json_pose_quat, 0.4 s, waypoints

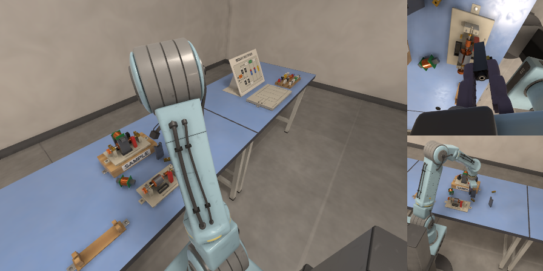R 446 -201 990, 0 -1 -100, -88 -47 0, 15. Base. Camera -4 121 1457, 50 -57 -65, -75 -66 0
{"arm": {"position": [0.446, -0.201, 0.990], "rotation": [0.003, 0.859, -0.513, 0.002], "gripper": 0.015}, "base": [0.000, 0.000, 0.000]}

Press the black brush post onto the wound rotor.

{"arm": {"position": [0.481, -0.147, 0.903], "rotation": [0.001, 0.732, -0.681, -0.002], "gripper": 0.000}}
